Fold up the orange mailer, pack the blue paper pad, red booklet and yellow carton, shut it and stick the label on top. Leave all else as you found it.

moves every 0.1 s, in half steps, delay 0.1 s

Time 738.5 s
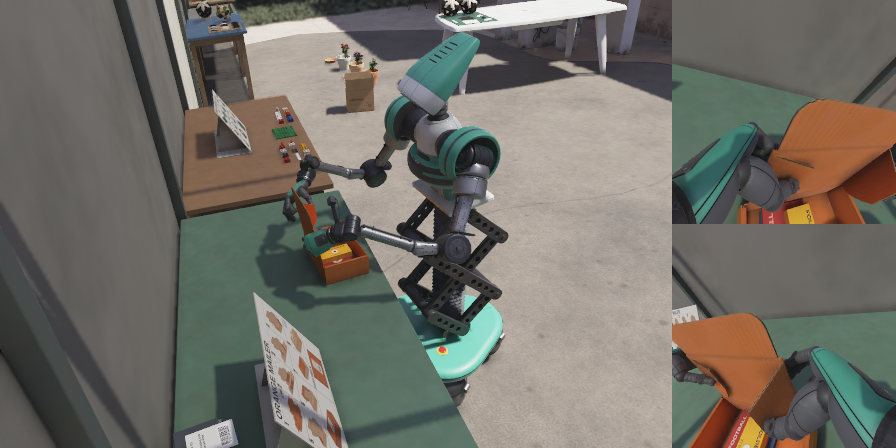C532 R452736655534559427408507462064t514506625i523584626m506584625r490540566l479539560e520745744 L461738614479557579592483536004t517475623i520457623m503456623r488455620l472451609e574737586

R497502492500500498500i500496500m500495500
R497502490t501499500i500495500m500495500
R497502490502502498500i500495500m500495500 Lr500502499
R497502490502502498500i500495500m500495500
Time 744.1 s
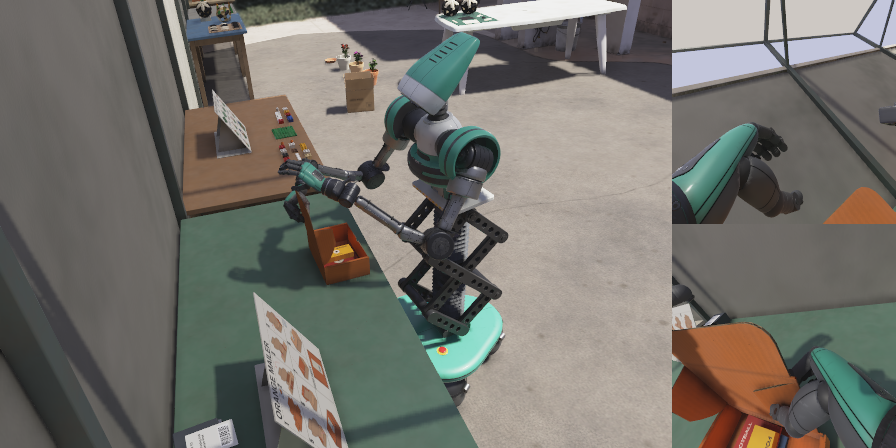C532 R452737649536558427407513465003t515524623i524542623m506542622r490543556l478542551e518744739 L447689637415537537534593485058t515490624i521416625m504417625r488416621l473414610e565741601

L498502498
hold
Ri497489494m498490495 L500504498
Rt496531488i498488493 L504522502500502500500
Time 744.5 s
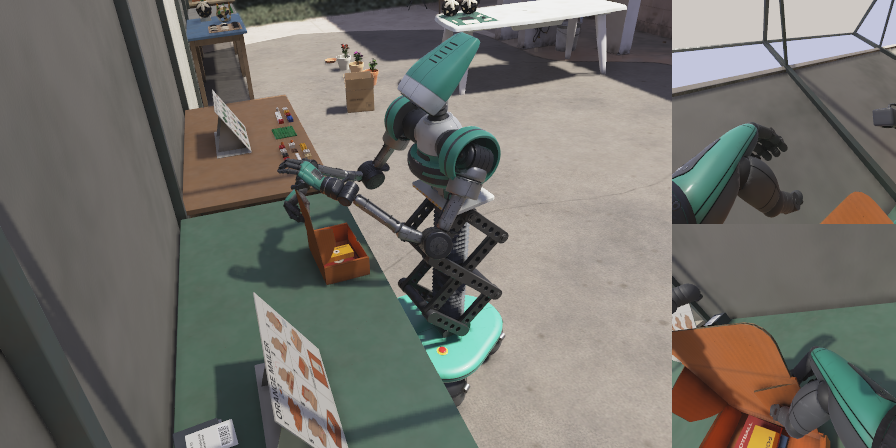C532 R452737648536558427407513465003t514524623i520542622m506542622r490543556l478542551e518744739 L447690638415537537534593485058t515490624i521416625m504417625r488416621l473414610e564741602

Ri498489494 L510536505
Ri497492496 L508536503
L504526500
Rt495531488i497493497m498490494 L508518501
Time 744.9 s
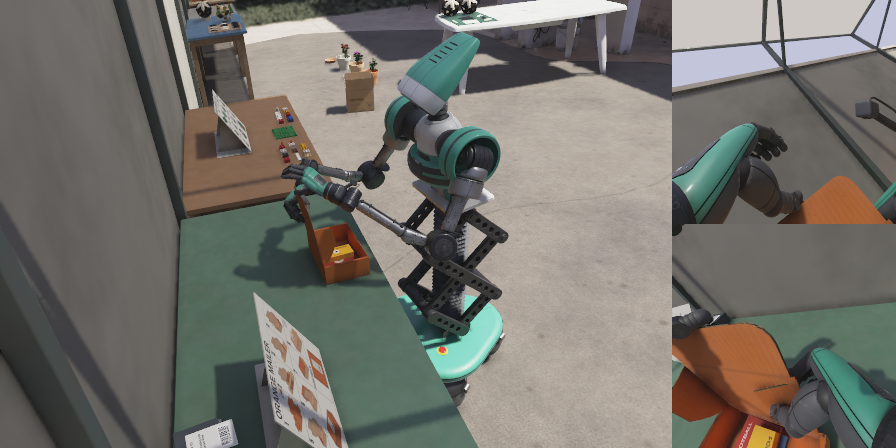C532 R452737649536558427407513465003t515524623i523543623m506542623r490543556l478542551e518744740 L449695639415537537534593485057t515488624i521416625m504417625r488416621l473414610e568743601

Ri497495498 L514518505500502498500
L521516509t501507501
L525518510t502510501
L529522512t502513501
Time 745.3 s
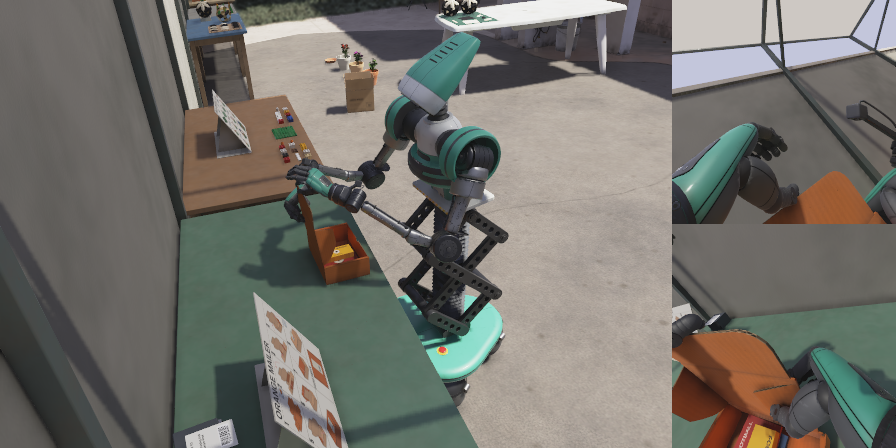C532 R452737649536558427407513465003t514524623i523543623m506542623r490543556l478542551e518744740 L453697640415537538534593485049t513480624i521416625m504417625r488416621l473414610e571744600

L531526514t503517500
L529536512t504520500
L523544510t505524500
L515552511t505528500
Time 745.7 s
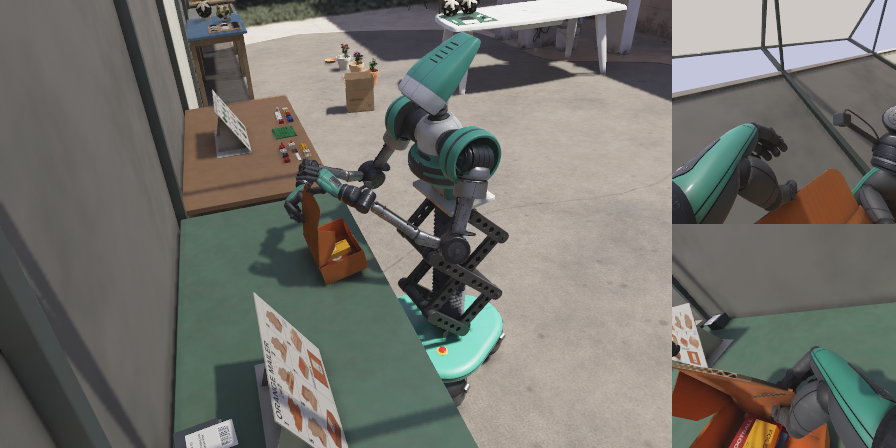C532 R452738648535559427407513465004t512524623i522542623m506543623r490543556l478542551e518744740 L461700642415536538533593485044t514476623i521416625m504417625r488416621l473414610e578747602

Rm498486491 L509558509t504531500
Rt503528489i498496498m497482488 L505562510t504532499
Rm496477485 L501564508t502532498
Rt516524492i494485492m497477485 L495566508t500532497
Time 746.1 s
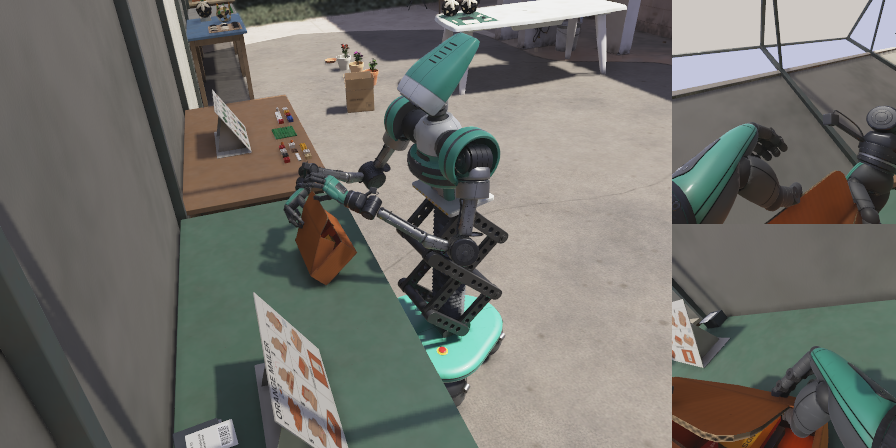C532 R451742648535559427407513466001t500532620i523544624m507551628r490543556l478542551e519745740 L465707642415537538534593485052t520483625i521416625m504417625r488416621l473414610e586749601

L488564505t497528496
Rt515522494i496488494m497480487 L492532503t495514496
Rt515522493i497492496m496479486 L496520500t494510497
Rt516525491i497491495m496478485 Lt492508497
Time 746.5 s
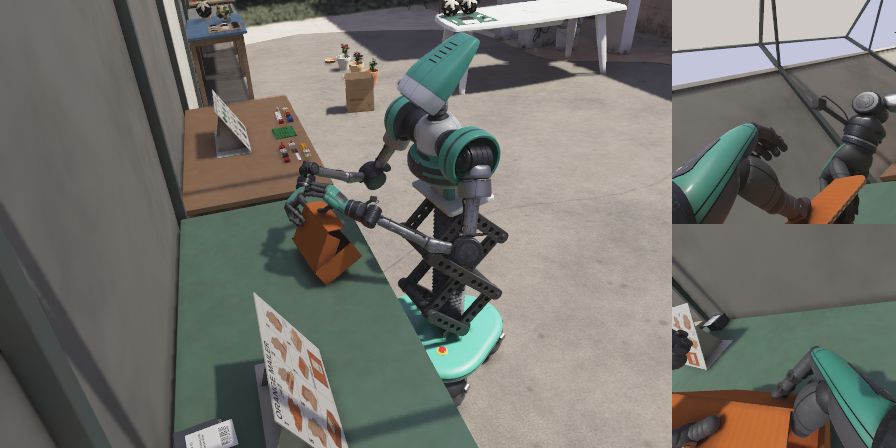C532 R452740648535558426407512465000t501531620i521541622m507550628r490543556l478542551e519745740 L465715643415537538534593485069t522501624i521417625m504417625r488416621l473414610e589746595

Lt492507498
Rt515525491 Lt492503498
Lt493502498
Lt492502498
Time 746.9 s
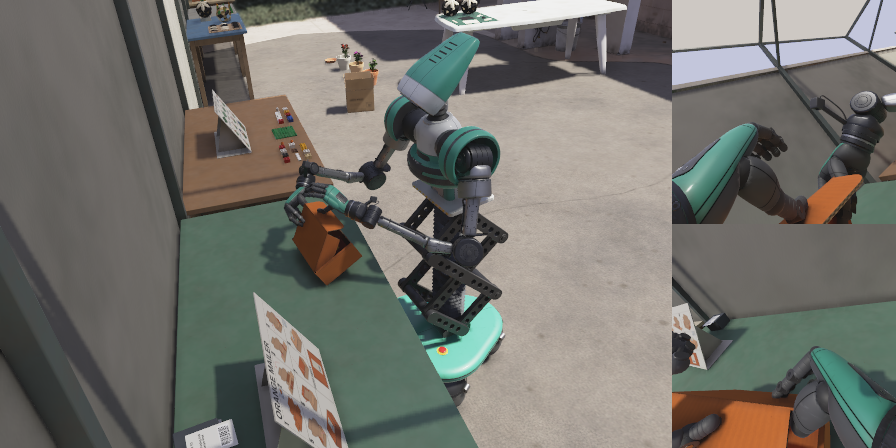C532 R452740648535558426407512465000t501531620i521542622m508550627r490543556l478542551e519745740 L465716644416538538535593485065t518497623i521417625m504417625r488416621l473414610e589746594

Lt492503498
hold
Lt494504499
hold
Rt514525491i497491495
Lt496504499
Ri497492496
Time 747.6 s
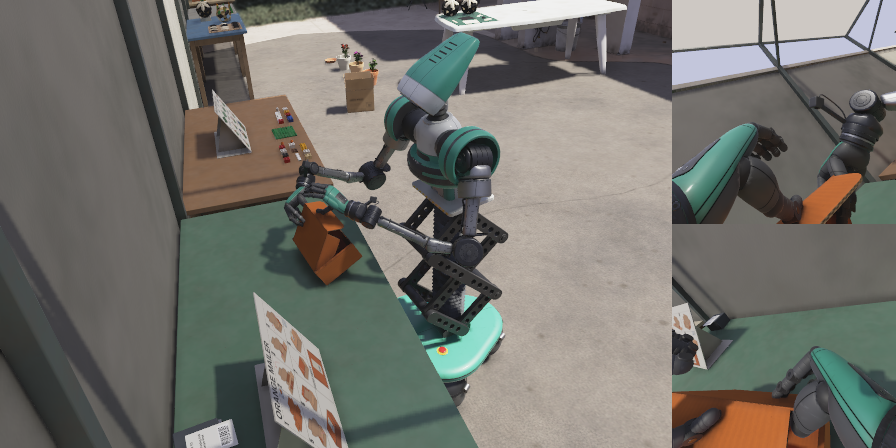C532 R452739648535558426407513465000t501531620i522541622m508550627r490543556l478542551e519745740 L465716644416538538535593485063t513495622i521417625m504417625r488416621l473414610e589746595

Ri497493497
Lt497504499
Ri497495497
hold
Rt513525491i497496498m496477485 Lt498504499
hold
Lt498503499
Ri498492496 Lt498503500
hold
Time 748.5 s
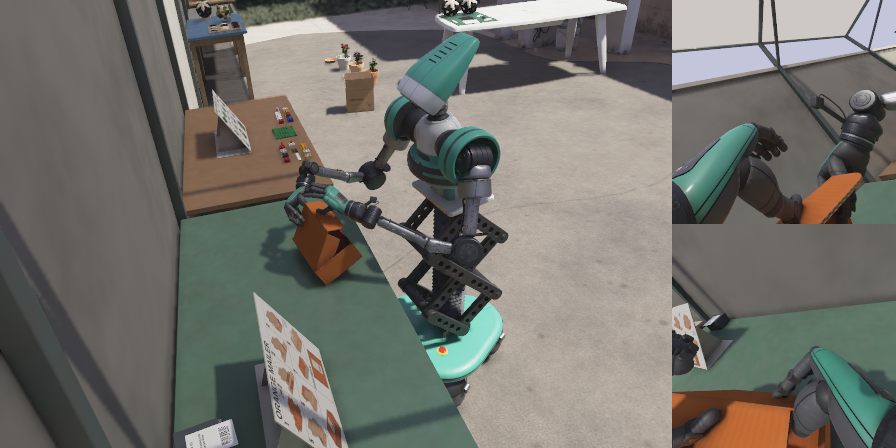C532 R452739648535558426407512465000t501531620i521541622m507550627r490543556l478542551e519745740 L465716644416538538535593485062t514494622i521417625m504417625r488416621l473414610e589746595

hold
R502502500i498495497 L498496500t499503500
R504500502i498496498m496477484 L498488502500498502500
R504500502 L498480502t499502500e497518538
R502500500 L498474502500498502500t500501500e493516541
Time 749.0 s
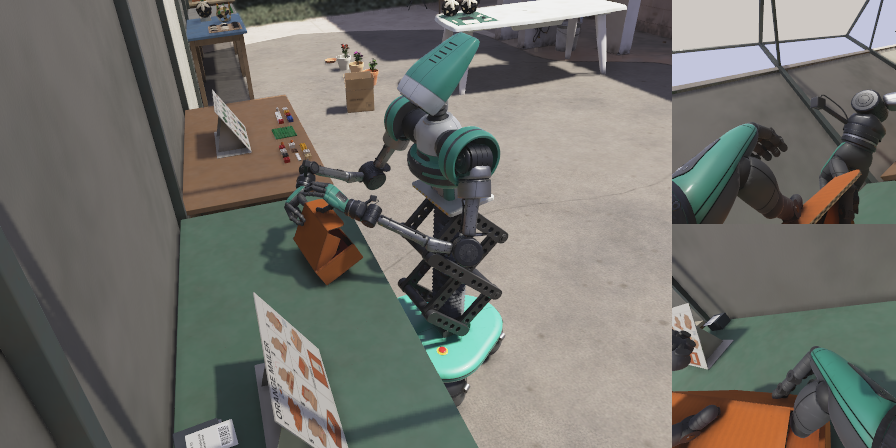C532 R452739648536558426407513465000t501531620i521541622m507550627r490543556l478542551e519745740 L465714644415538537535593486063t513494622i521417625m504417625r488416621l473414610e589747597

R500498500i499494497 L498470500e488512535
R498496500 L496468498500498500500t501500500e486510533
R500498500 L494466496500496500500t501499500e482508531
R500498500t512526491m496479486 L492464497500496500500t501497502
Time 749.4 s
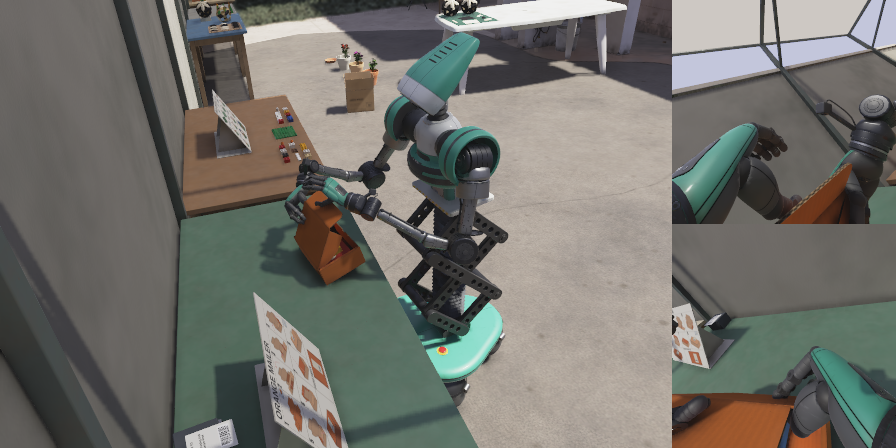C532 R453737648536558427407513465000t501531620i520541622m507549627r490543556l478542551e518745740 L464708643415538536535593486063t513494622i521417625m504417625r488416621l473414610e587750605

R502498500502500500500 L490466495t501496502e477500514
R502498500 L490468495500498500500e476494498
L487470493500496500500e476494496
R500498502t512527490i500497498 L485472493t501499500e475492494
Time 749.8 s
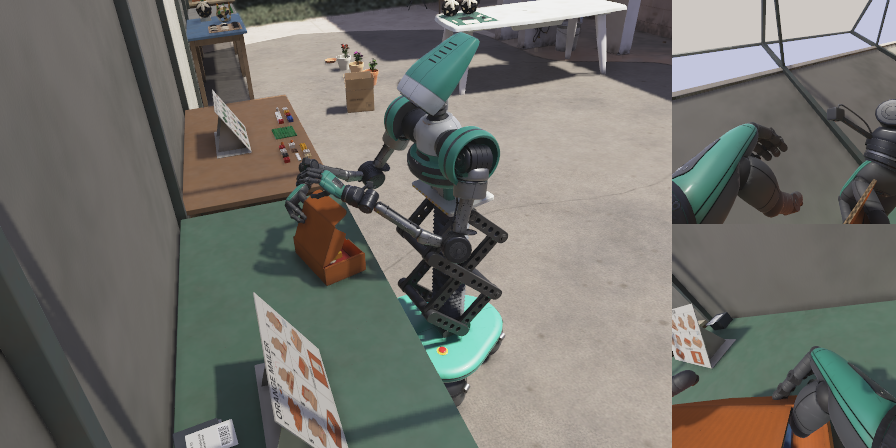C532 R453737648537557427408514464000t501531620i520540622m507548627r490543556l478542551e518744740 L462701642414538534535593486059t514491624i521417625m504417625r488416621l473414610e582750608

R500496502504500500500 L481476491500498500500e475488488
R498496500504498500500t512530489i500497499 L477480490500498500500e475488490
R492498497504498498500t512531488i500500501 L475486488500496500500e474490494
R487498493504498498500t511525492i501504502m497482488 L473488486e475488488
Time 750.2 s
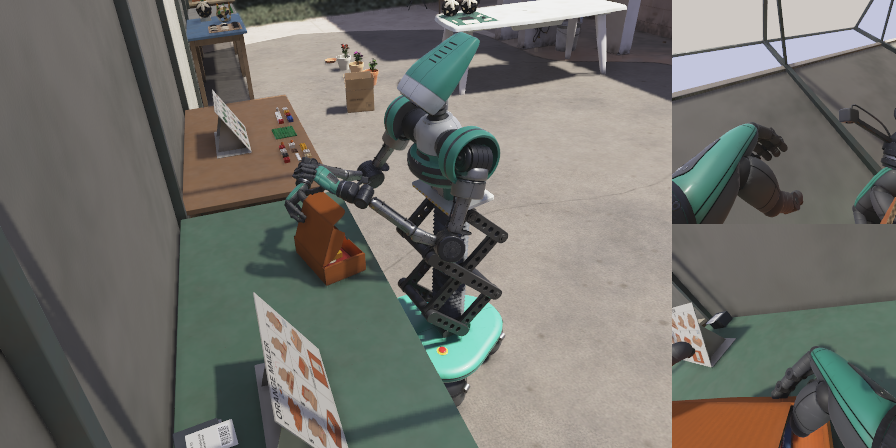C532 R453736649538558428408515464000t501532620i522541622m507549627r490543556l478542551e518744740 L457696640413538532536593487058t515490624i521417625m504417625r488416621l473414610e576748606

R483498491502496498500t510519495i501504502m497483489 L469490484500496502500e474484478
R481502489502496496500t509518495i501501501 L467490484e473482480
R481504489504496496500t508520493i499497499m497482488 L467494484500498500500
R481506491t508524491i498495498m497480487 L469496484
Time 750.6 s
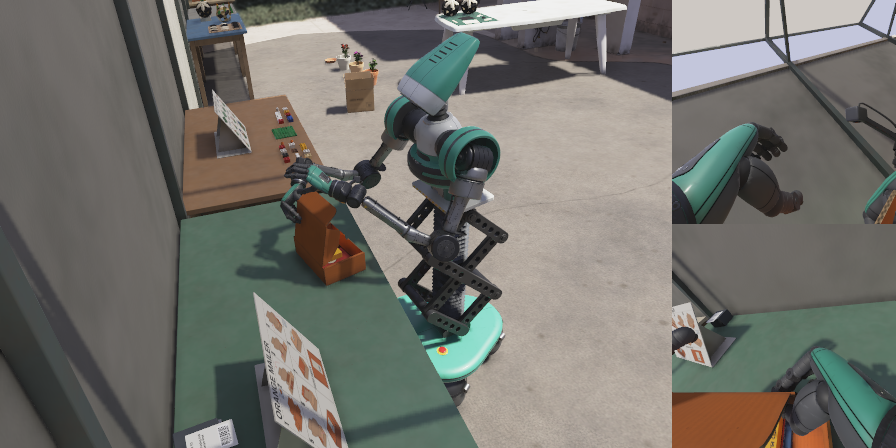C532 R449736647541557429409518462000t503532620i523545624m507550627r490543556l478542551e514742737 L451694637412537531535593488058t515490624i521417625m504417625r488416621l473414610e570745603

R483508493502498496500t509527489i497494497m497479486 L475498488500496500500
R488508495502498496500t509529488i497493497m496478485 L481500491
R494508498502498498500
R496506500i498493497 L496500500
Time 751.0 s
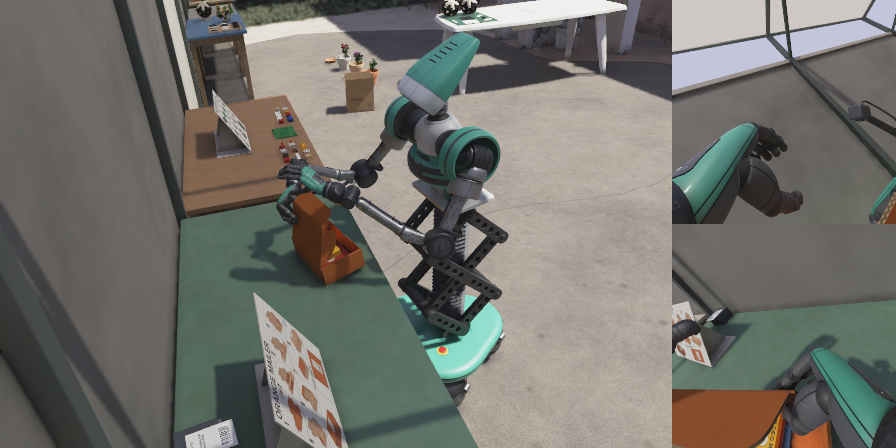C532 R447736645544557430410520460000t503533620i523545624m507550627r490543556l478542551e510740735 L446694635412537529536593489058t515490624i521417625m504417625r488416621l473414610e566743602

hold
hold
Rt508529488i498496498m496479486
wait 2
L500498502
hold
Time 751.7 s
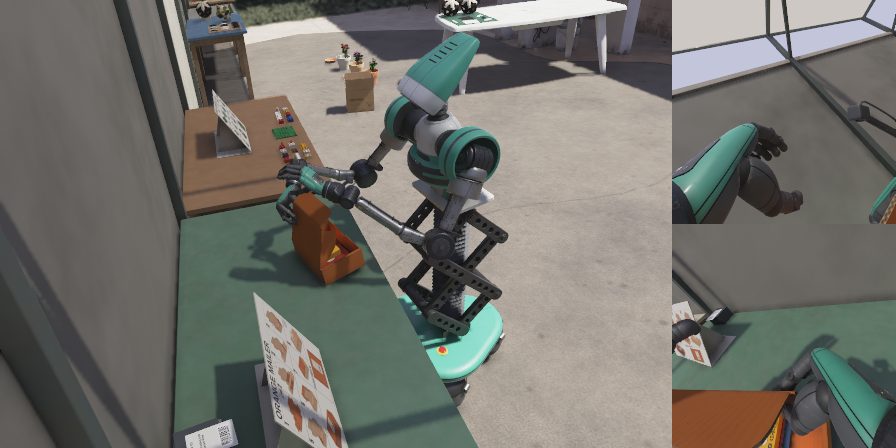C532 R447736645544557431410520461000t502533620i523544623m507550627r490543556l478542551e510739734 L446694635412537529535593489058t515490624i521417625m504417625r488416621l473414610e566743602

hold
hold
R504506506497496508500
R511506509493492515500
R513504511491492519500
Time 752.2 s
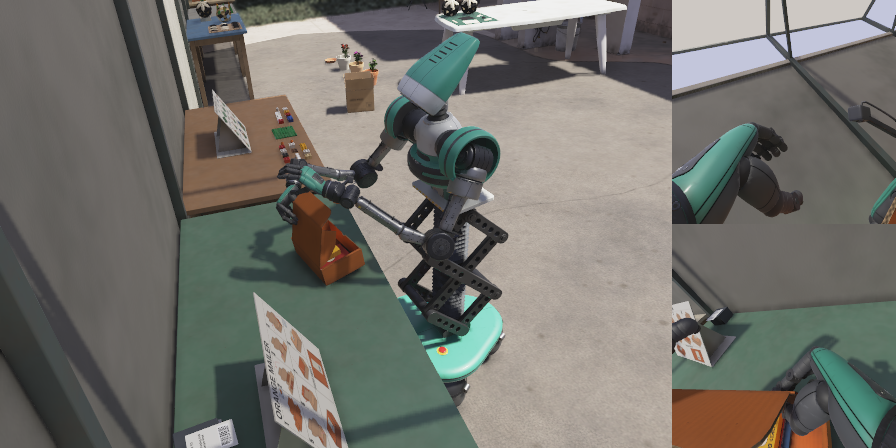C532 R447736646543557430410518460000t502533620i523544623m507550627r490543556l478542551e511740735 L446693635412537529535593489058t515490624i521417625m504417625r488416621l473414610e566743603

R513504511491492519500
R515502509491492519500t508526490i500499500m496480487
R515500509491492519500t507520493i501502501m497483490
R515498509489492519500t508524491i500501500m497481488
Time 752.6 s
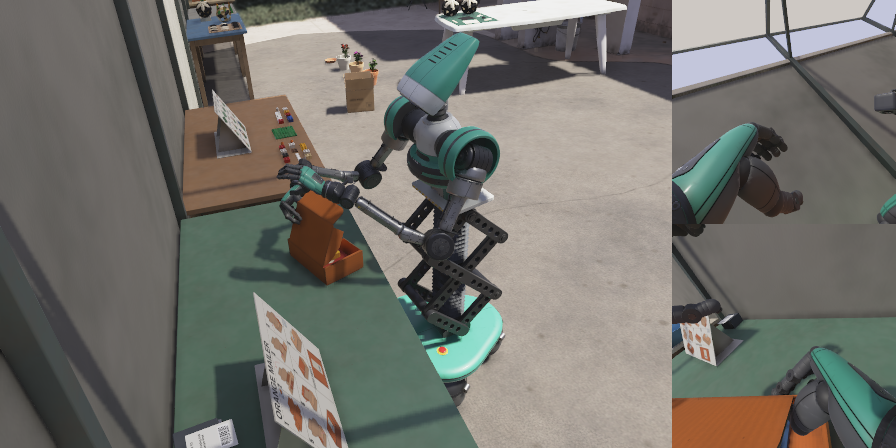C532 R450737648539559429411503454000t501533620i523543623m507550627r490543556l478542551e515743739 L446693635412537529536593489058t515490624i521417625m504417625r488416621l473414610e566743602

R517498509491492519500t508527489i499498499m496479487
R519500511493498515500t507520493i499499499m497483489
R523500510495506508500t507518494m498484490
R523500512496510506500t507520493i498497499m497482489
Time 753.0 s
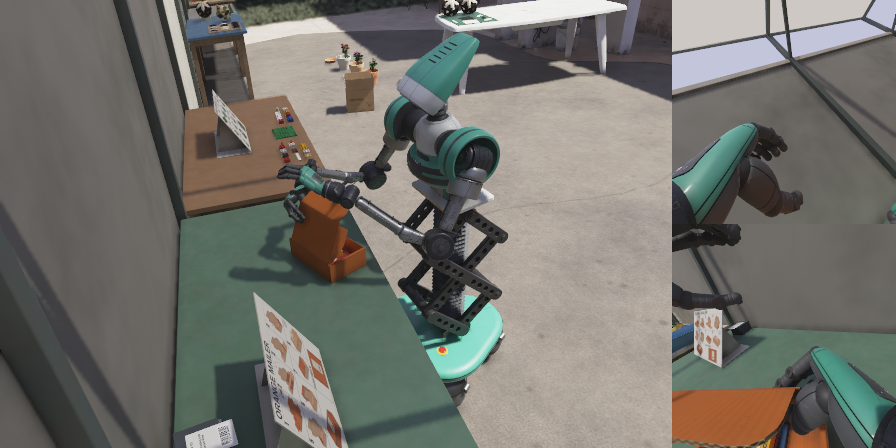C532 R453737649534559426414489451000t501534620i524545624m507550627r490543556l478542551e521746742 L446693635412537529536593489058t515490624i521417625m504417625r488416621l473414610e566743602

R525500510497510508500t508524491i498494498m496480487
R525502510497510508500t509527489i497492497m497478486
R525502510497510508500i497491496
R523500510497510508500t509526489i497493497m496478485
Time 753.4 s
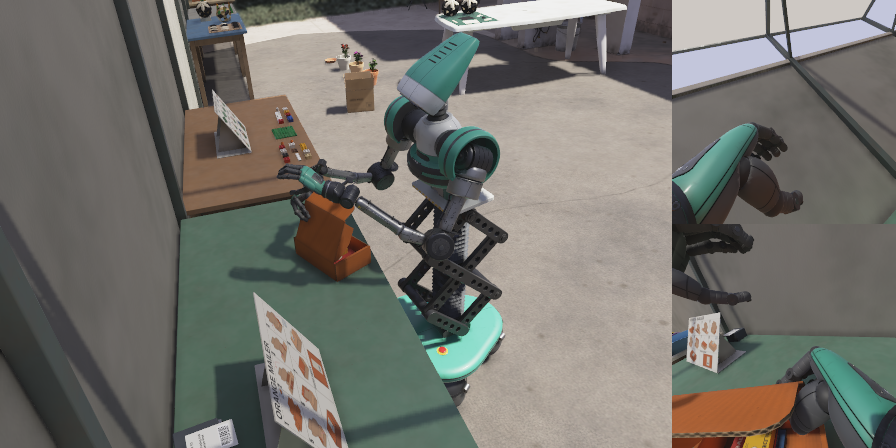C532 R458737651525558422411483458000t501535619i523545624m507551628r490543556l478542551e529749745 L446693635412537529536593489058t515490624i521417625m504417625r488416621l473414610e566743602

R523500508498508506500
R514500505498504504500i497496498
R506500502500502502500i498494498
Ri498493497
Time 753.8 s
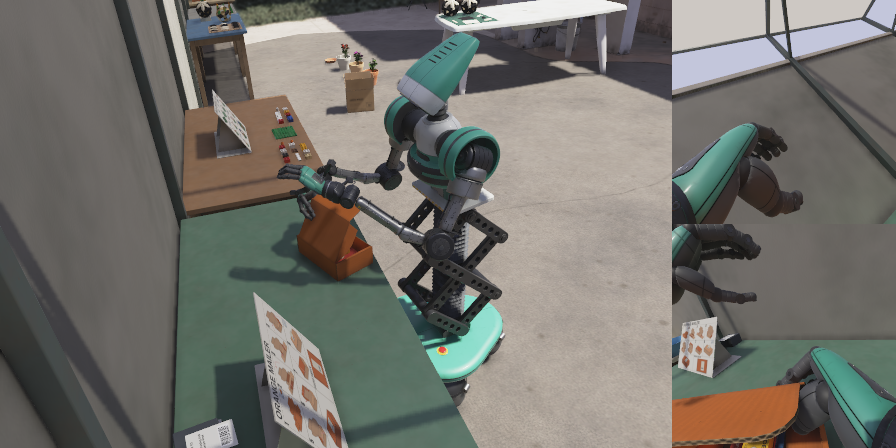C532 R462737653517557420409478465000t500535619i523544624m507550627r490543556l478542551e537751747 L446693635412537529536593489058t515490624i521417625m504417625r488416621l473414610e566743602

hold
Ri497495498
Ri497497499
R502500500
R504500502t510526489i497493497
hold
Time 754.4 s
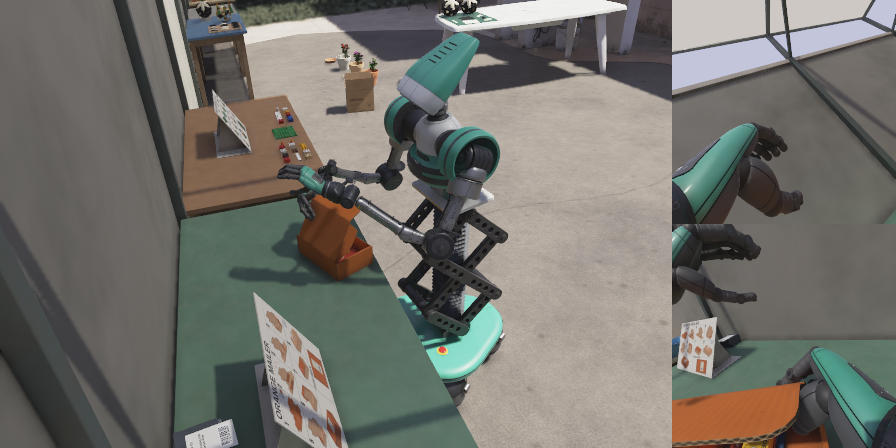C532 R462737653517557420409478465000t500536619i523545624m507551627r490543556l478542551e537751747 L446693635412537529536593489058t515490624i521417625m504417625r488416621l473414610e566743603

hold
Ri498491496
hold
R500500502t505514496i498496498m498488494
R498500506t499500500i498501500m500499500
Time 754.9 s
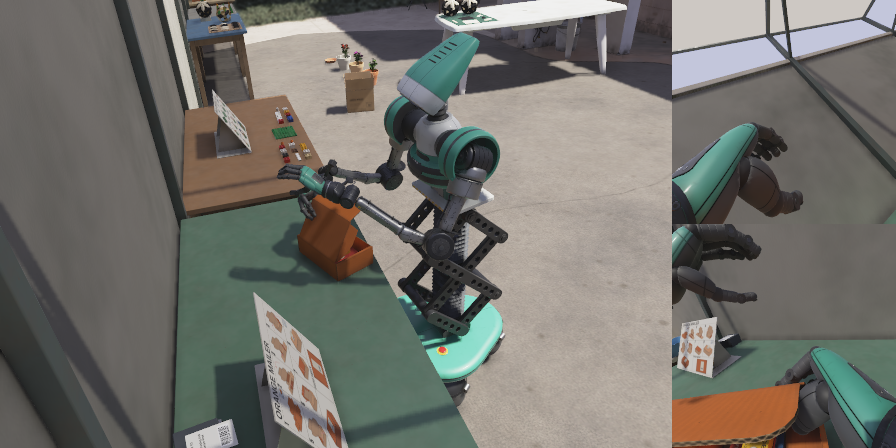C532 R462737653517557420409478465000t501535619i524543623m507550627r490543556l478542551e537751747 L446693635412537529536593489058t515490624i521417625m504417625r488416621l473414610e566743603

R493500515t500499500i498502501m500501500
R486500523t500499500i500503501m499502500
R476502536t501500499i500504501m500503499
R467504548t500499499i501506501m500503499
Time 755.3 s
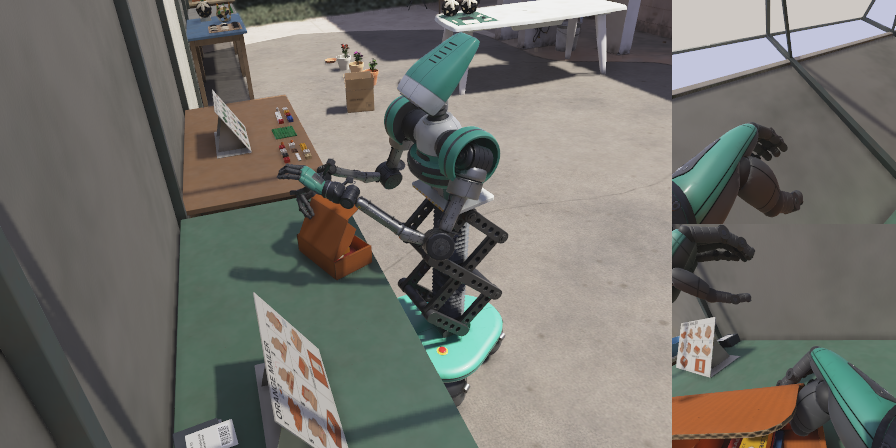C532 R460737657517557420409478465002t500532620i522545624m508552628r490543556l478542551e537751749 L446693635412537529536593489058t515490624i521417625m504417625r488416621l473414610e566743602

R458502559t506492502i501515501m499511499r500498503l501498502
R452502565t511485504i502527499m499518499r500497504l500499503
R447500568t514480504i501528499m499518499r500498506l501498506
R442498566t509486502m499516499r500499504l500500504
